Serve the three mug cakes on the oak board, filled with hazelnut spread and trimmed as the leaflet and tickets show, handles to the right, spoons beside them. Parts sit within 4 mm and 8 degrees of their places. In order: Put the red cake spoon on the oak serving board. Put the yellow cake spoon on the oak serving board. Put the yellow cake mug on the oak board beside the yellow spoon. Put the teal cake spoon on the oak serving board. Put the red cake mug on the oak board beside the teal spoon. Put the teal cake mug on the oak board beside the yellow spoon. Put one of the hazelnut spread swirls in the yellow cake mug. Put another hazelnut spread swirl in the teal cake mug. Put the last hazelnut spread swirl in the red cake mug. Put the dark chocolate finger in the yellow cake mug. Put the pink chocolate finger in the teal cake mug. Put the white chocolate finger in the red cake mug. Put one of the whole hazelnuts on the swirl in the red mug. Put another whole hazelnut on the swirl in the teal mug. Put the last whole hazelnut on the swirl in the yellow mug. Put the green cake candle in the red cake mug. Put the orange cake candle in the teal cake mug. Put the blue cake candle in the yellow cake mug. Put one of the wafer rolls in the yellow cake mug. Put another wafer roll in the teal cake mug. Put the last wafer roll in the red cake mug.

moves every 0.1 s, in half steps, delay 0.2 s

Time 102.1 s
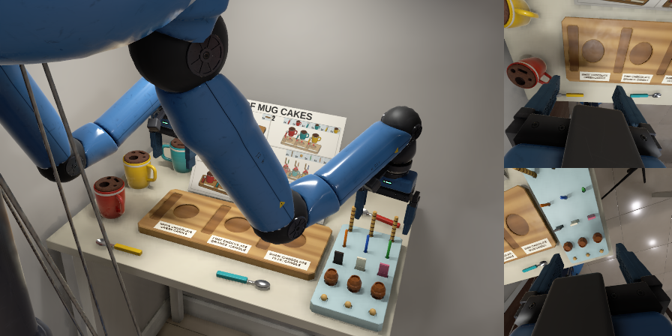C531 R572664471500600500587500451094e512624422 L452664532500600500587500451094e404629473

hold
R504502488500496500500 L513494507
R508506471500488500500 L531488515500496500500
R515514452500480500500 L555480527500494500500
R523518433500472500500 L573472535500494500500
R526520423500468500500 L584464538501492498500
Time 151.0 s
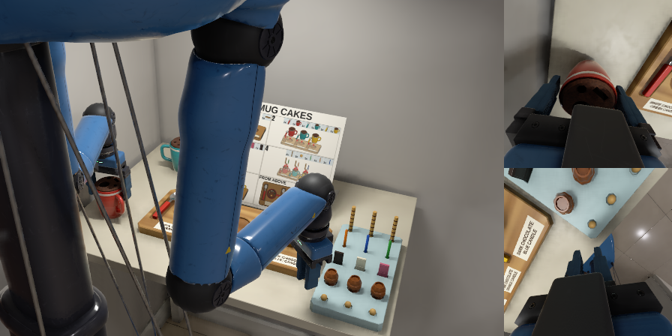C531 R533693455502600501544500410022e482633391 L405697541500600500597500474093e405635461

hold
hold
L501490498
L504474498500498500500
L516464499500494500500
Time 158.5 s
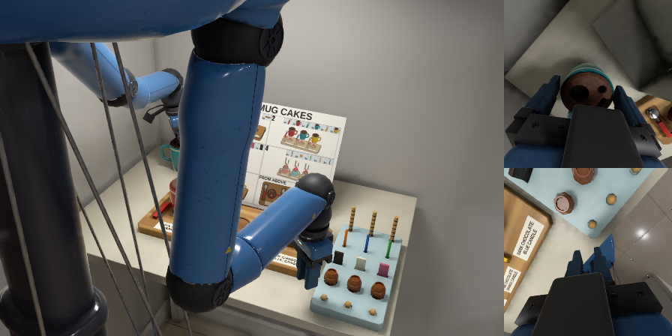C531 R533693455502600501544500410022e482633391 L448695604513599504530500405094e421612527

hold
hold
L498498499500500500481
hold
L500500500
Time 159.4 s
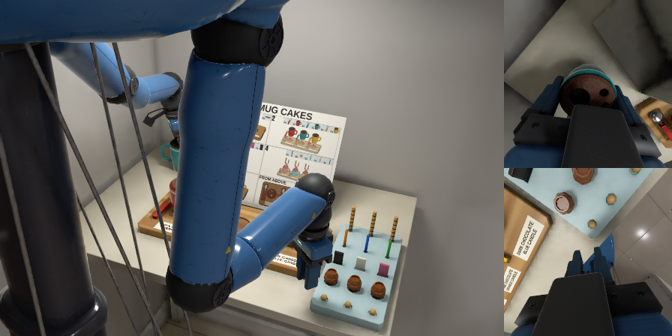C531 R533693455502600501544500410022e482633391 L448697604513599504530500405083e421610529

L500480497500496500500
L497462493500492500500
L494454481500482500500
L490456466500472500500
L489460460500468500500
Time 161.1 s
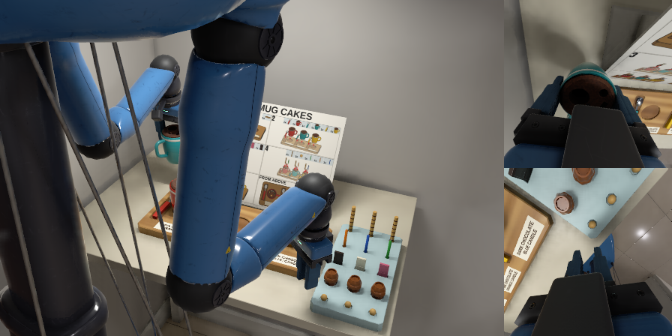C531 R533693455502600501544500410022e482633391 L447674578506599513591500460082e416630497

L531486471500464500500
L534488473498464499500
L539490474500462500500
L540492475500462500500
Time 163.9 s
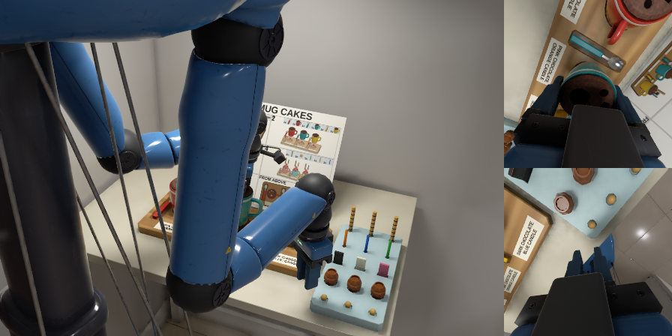C531 R533693455502600501544500410022e482633391 L492688523486599501504500600082e431630483

hold
L500498500
L503506500501500496500
L504512501501498491500
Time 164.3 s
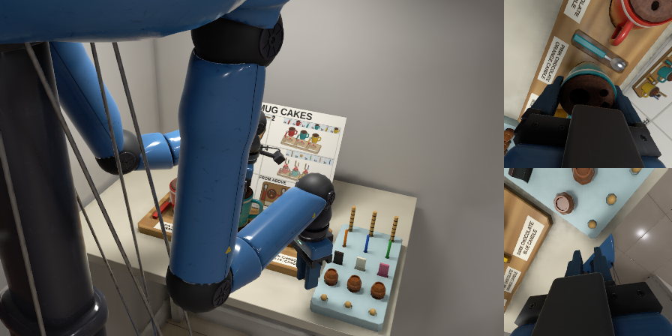C531 R533693455502600501544500410022e482633391 L492689523486599500502500600082e431630483

L503512500500498493500
L500510500
L498510499
L500508500
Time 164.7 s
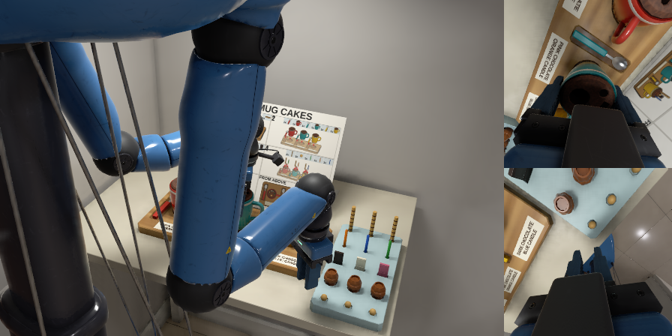C531 R533693455502600501544500410022e482633391 L493691523490600500501500600082e430631482

hold
hold
hold
R500500500500500500522 L500502500500500500511
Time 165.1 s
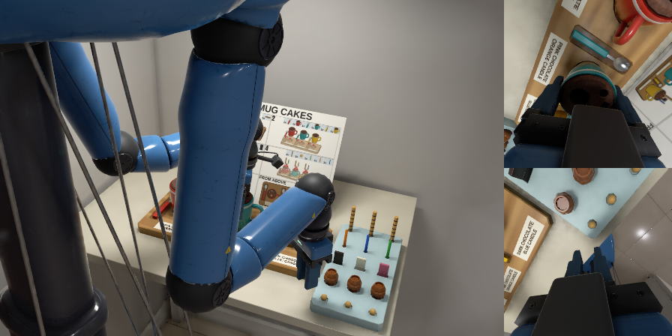C531 R532693455502600501544500410022e482633391 L493693523491600500501500600082e430631482

hold
hold
hold
hold
hold
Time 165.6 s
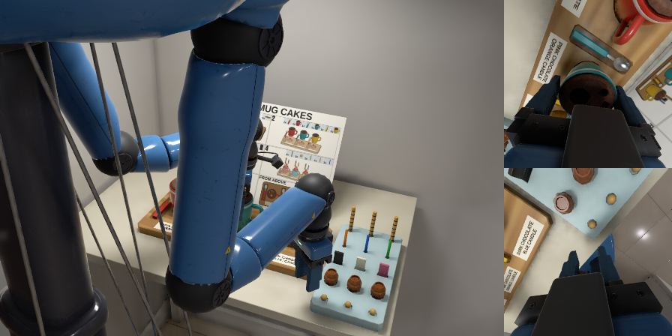C531 R532693455502600501544500410043e482633391 L493693523491600500501500600093e430631482

R503498500 L500494500
R520500502 L500476500
R545500505500502500500 L498456499
R570502508 L488452499
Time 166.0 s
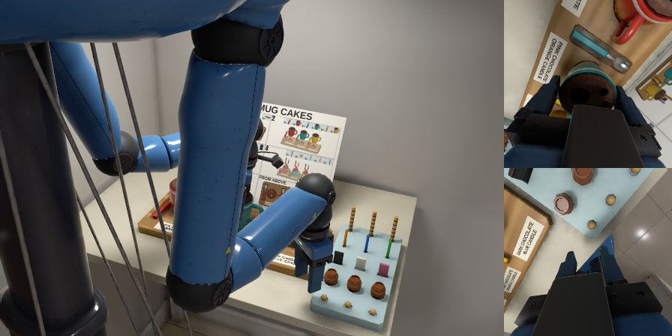C531 R533693455502600501544500410044e482633392 L493692523491600500501500600093e430631482

R588502511499502502500 L478458499499502502500
R595502512499504502500 L452470495499506502500
R595502512 L425480488500510503500
R591500511500504500500 L407488475500510503500
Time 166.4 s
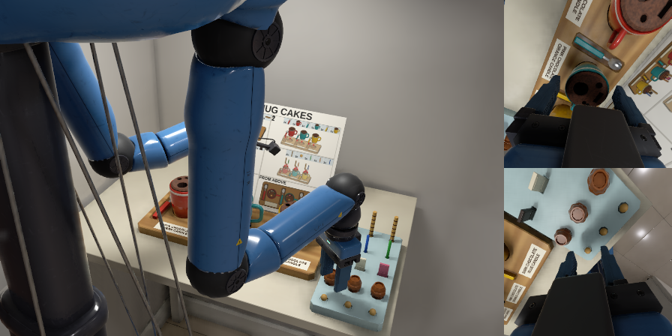C531 R550693457501600501542500409044e488635401 L489682523491600500503500600093e428632482

R586502510 L402492462500510503500
R569506507497502500500 L401496456500512503500
R546506504 L401500456499512504500
R523504502 L400506468500512507500
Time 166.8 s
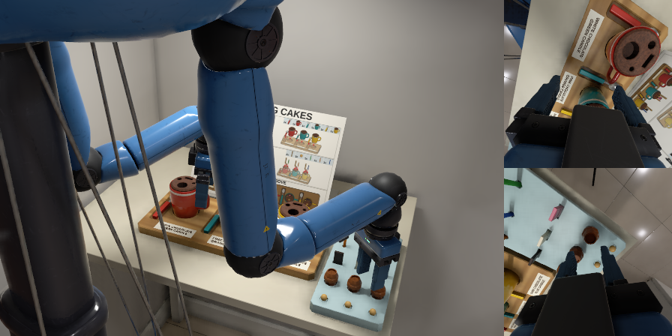C531 R570694459500600501540501408044e502635413 L469680517489599502511500599093e413635473

L395512479500512510500
R499500502 L393516488502512511500
L394518490502512511500
L395520491503512510500
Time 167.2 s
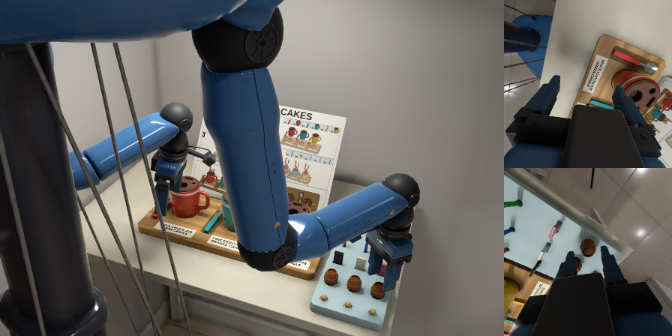C531 R574695460500600500540500408044e507634416 L447681510484599503520500598093e396635461

L395520491503510510500
L394520493505510511500
L400520495505512511500
L420516495501510508500
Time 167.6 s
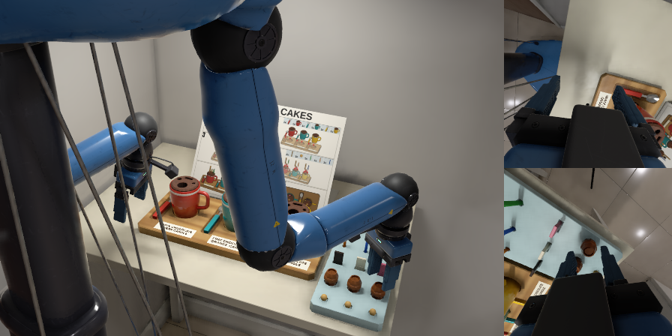C531 R574695460500600500540500408044e507634416 L423686508478597506528500596093e385630446

L445510498501506506500
L472506502
L492502501
L499500502502500501500
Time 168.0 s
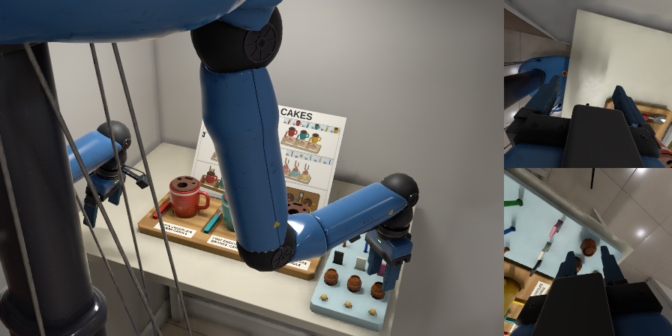C531 R574695460500600500540500408044e507634416 L408689507474596509534501594093e386626432

L500500500
hold
hold
hold
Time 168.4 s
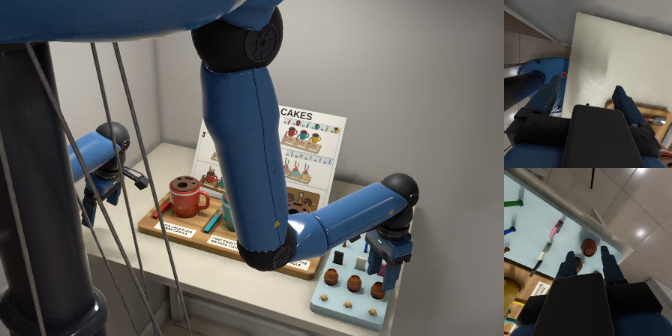C531 R574695460500600500540500408044e507634416 L407689507473596509534500594093e386626431

R501516498500502500500
R500532497
R498536499
R498532499
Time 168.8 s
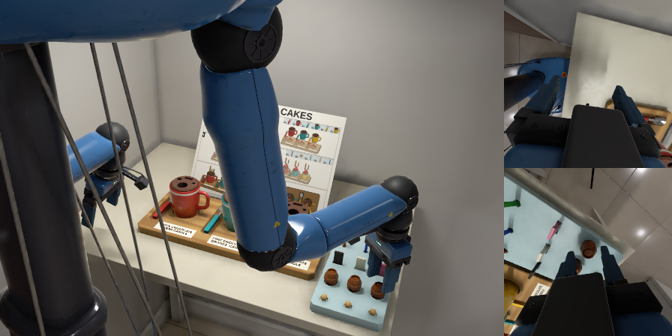C531 R574698459500600500539500408044e507634416 L407689507473596510534500594093e386626431

R500518500
hold
hold
hold
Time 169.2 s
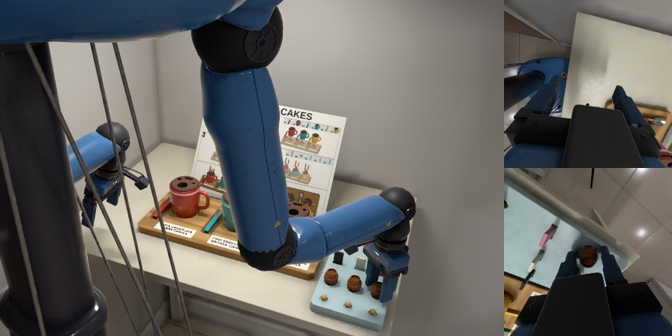C531 R574703459500600500539500408044e508634416 L407689507473596510534500594093e386626431

hold
R500500500500500500482
hold
hold
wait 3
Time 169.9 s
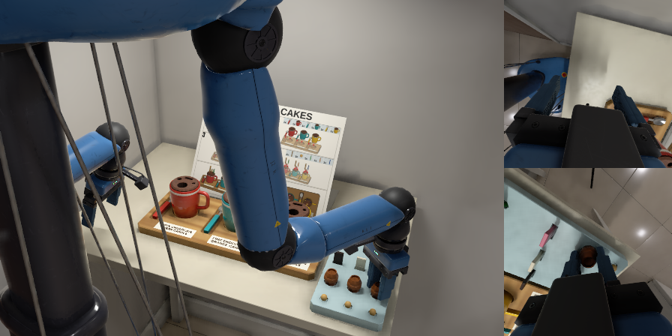C531 R574703459500600500539500408031e508634416 L407689507473596510534500594093e386626431

R500488500
R500470500
R494458508
R485452521
R469450539
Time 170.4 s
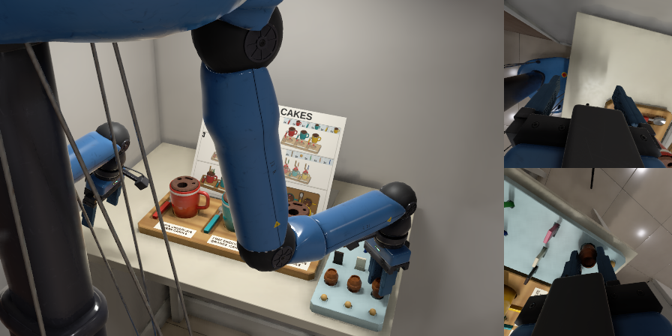C531 R574699460500600500539500408031e507634416 L408689507473596510534500594093e386626431

R451454558
R438458569
R432460572
R428460569
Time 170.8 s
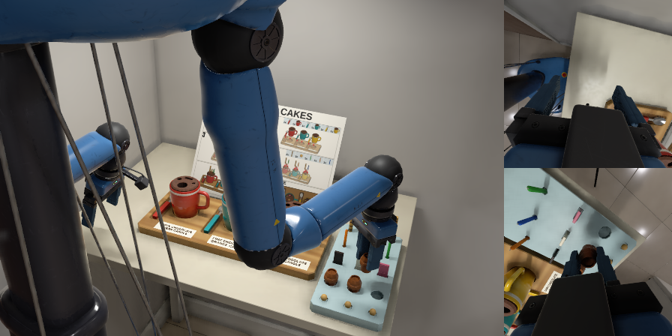C531 R565689470500600499539499408031e506634417 L407689507473596510534500594093e386626431

R428462569
R429462572502498501500
R429462572
R427468571
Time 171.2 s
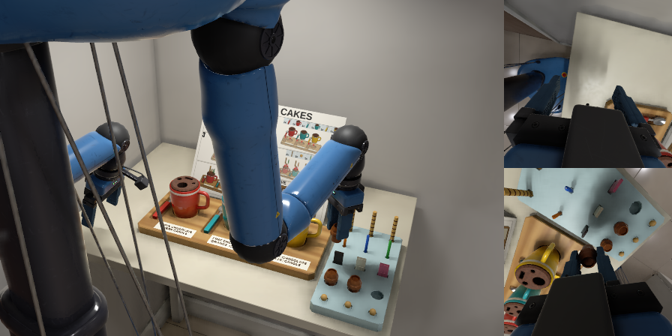C531 R550680485501600499539499408031e504634420 L407689507473596510534500594093e386626431

R426480572
R435492564
R451504548
R471510531
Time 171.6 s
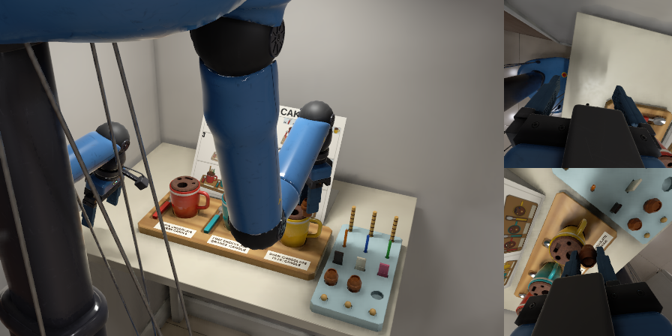C531 R534674501501600500540499408031e504633428 L407689507473596510534500594093e386626431

R488506513
hold
hold
hold
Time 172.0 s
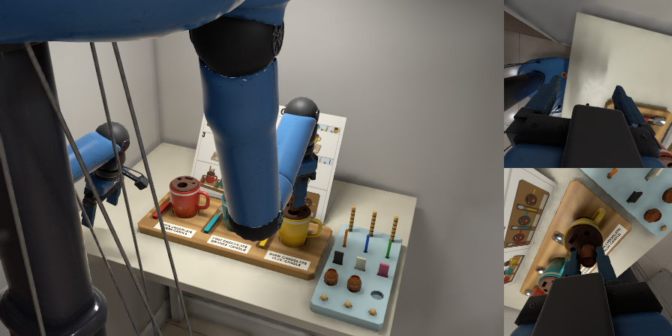C531 R528676506500600500540500408031e503632432 L407689508473596510534500594093e386626431

hold
R500504500
R500508500
R500512500
R501514498
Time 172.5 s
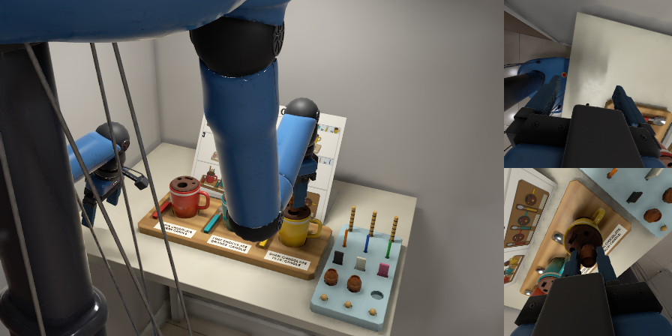C531 R528676506500600500540500408031e503632432 L407689507473596510534500594093e386626431

R500516497
R498520499
R499520502
R502514501
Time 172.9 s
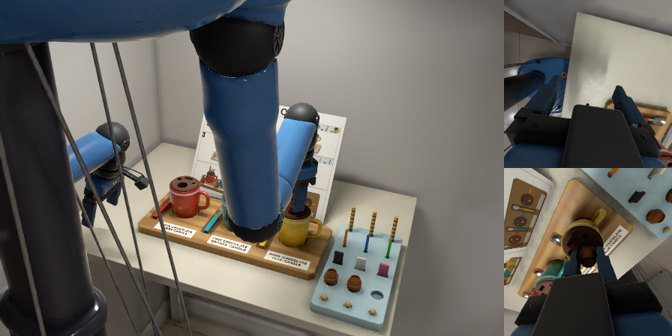C531 R528679506500600500540500408031e503632431 L407689507473596510534500594093e386626431

R500506500
hold
hold
hold
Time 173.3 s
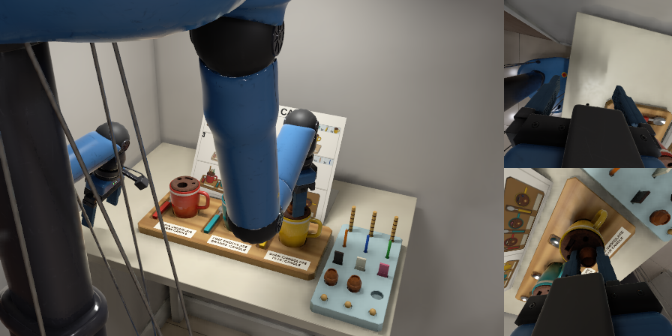C531 R528683506500600500540500408031e502632431 L407689508473596510534500594093e386626431

R500500500500500500514
hold
hold
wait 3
R500488500
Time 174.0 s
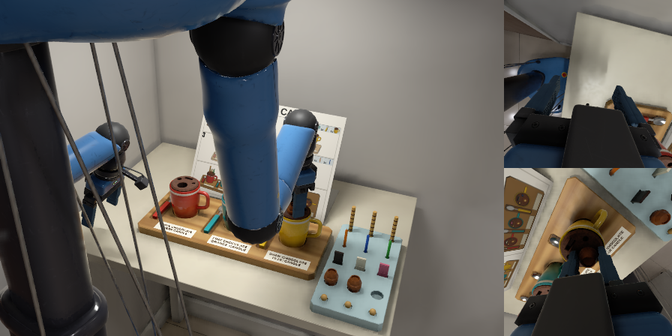C531 R528683506500600500540500408043e502632431 L407689507473596510534500594093e386626431

R500468500
R503456495
R508460489
R519474474
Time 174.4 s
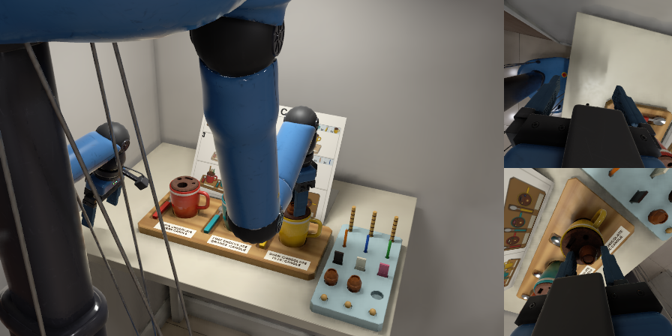C531 R528679506500600500540500408045e503632431 L407689507473596510534500594093e386626431

R533490457
R544506443
R551524433
R555536431
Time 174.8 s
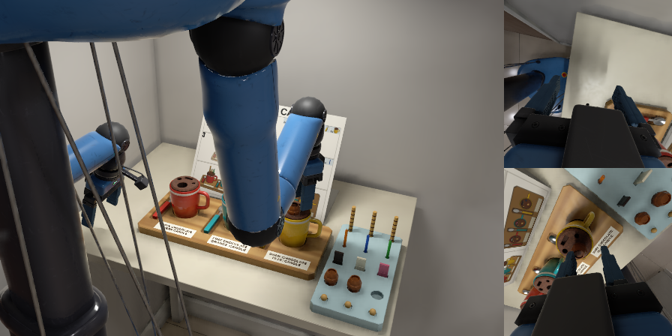C531 R533673501500600500540500408045e503633428 L407689508474596509534500594093e386626431

R556544432
R553546432
R552548434
R552546434
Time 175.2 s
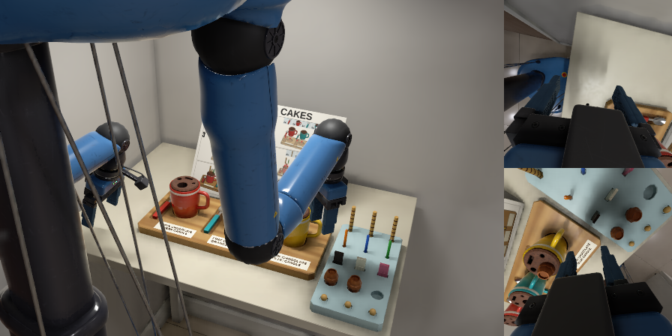C531 R544681486500600500540500408045e502634419 L407689507473596510534500594093e386626431

R552544434
R546538442
R536530457
R521516474
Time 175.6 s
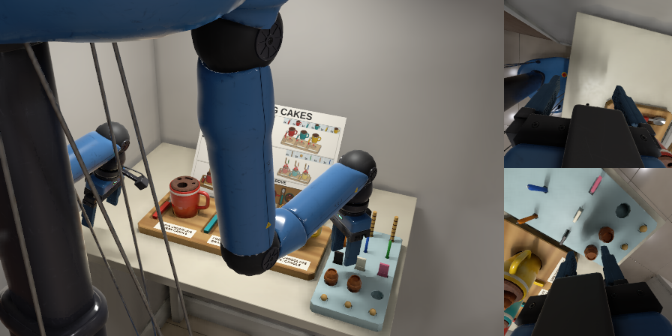C531 R556691471500600500540500408045e500635414 L407689507474596510534500594093e386626431

hold
R501500498
hold
R502500501500502500500
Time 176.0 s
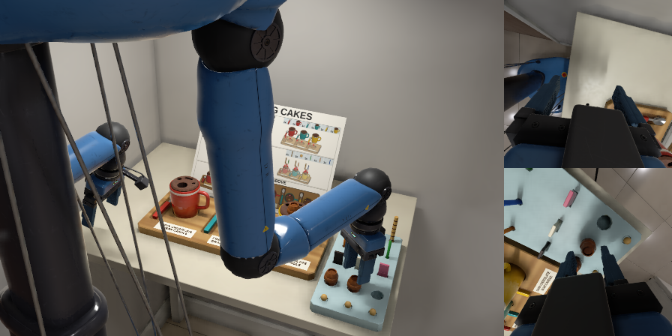C531 R561695464500600500540500408045e500635413 L408689507473596510534500594093e386626431

hold
R500500500
R500508500
R500524500
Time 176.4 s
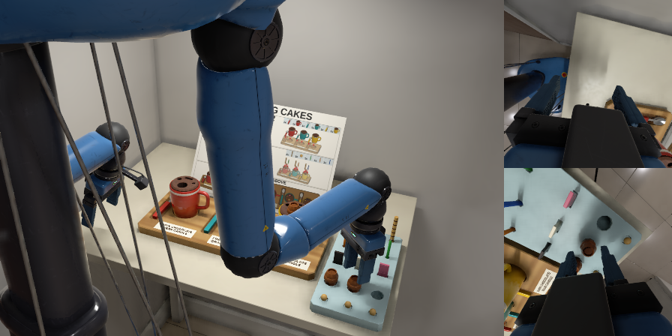C531 R561695464500600500539500408045e501635413 L407689507473596510534500594093e386626431

R500534500
R500534500
R500526500
hold
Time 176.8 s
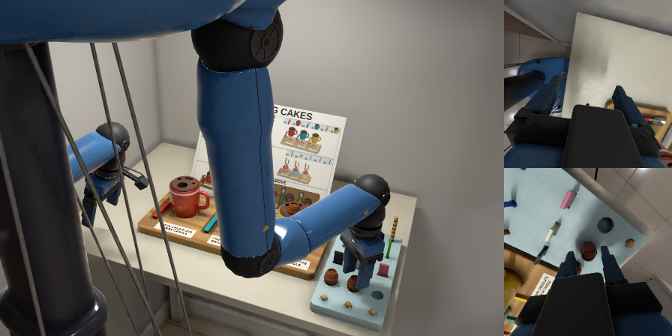C531 R561700464500600500539500408045e501635413 L407689507473596510534500594093e386626431

hold
hold
hold
R500500500500500500482
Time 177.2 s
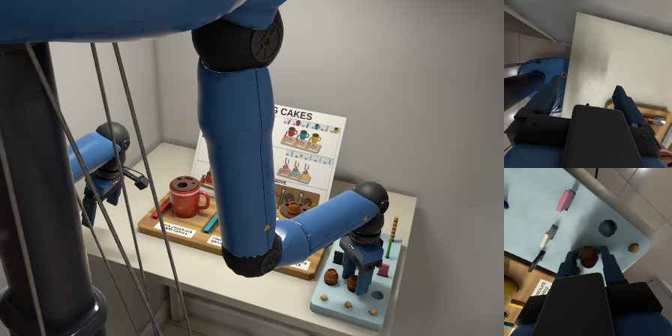C531 R561703464500600500539500408045e501635413 L407689507473596510534500594093e386626431

hold
hold
hold
hold
hold
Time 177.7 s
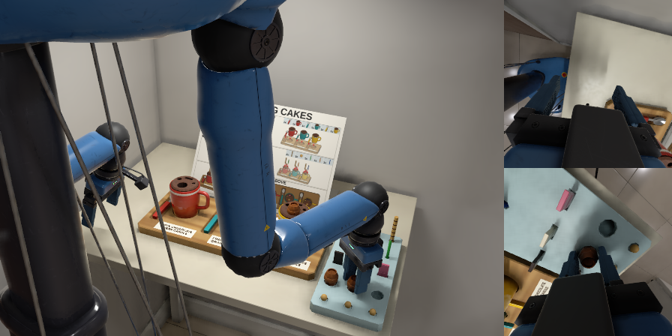C531 R561703464500600500539500408031e501635413 L407689507473596510534500594093e386626431

R499488502
R499470502
R491456506
R481448516
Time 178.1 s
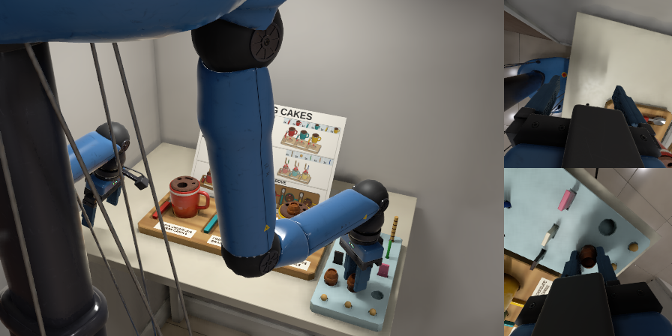C531 R561701465500600500539500408031e501635413 L407689507473596510534500594093e386626431

R462448532
R442452550499498502500
R428458556
R421466559
